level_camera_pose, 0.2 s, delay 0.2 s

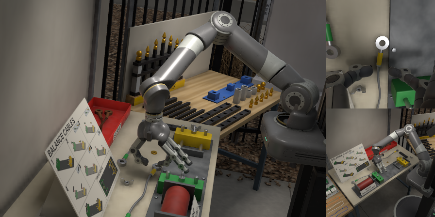R 76 866 1594, 11 99 -2, 97 -11 -23, 33, tips 0 -29 158, 30 125 157, 0 27 160, -30 125 157. Camera 1751, 5 38 93, 99 -13 0
R519717649511599498597489477033t500500500i500500500m500500500r500500500

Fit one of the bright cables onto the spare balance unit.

R519724649510599497595490469020t500506500m500492501
